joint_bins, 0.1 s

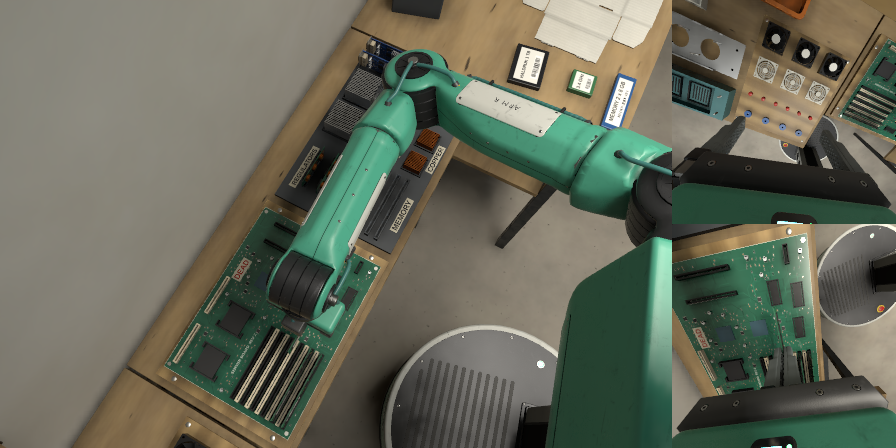R joints 69 28 -79 111 -108 97 4, 492 -57 75, 0 0 -100, -97 22 0, 2. L joints 92 65 -83 115 95 -98 51, 511 333 224, 0 0 -100, 0 -100 0, 110. Torso joints 635. Base. Camera 399 97 981, 10 -33 -94, -96 -27 0

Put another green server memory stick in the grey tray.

126 140 129 135 129 126 123 1 128 128 128 128 128 128 128 255 128 128 128 128
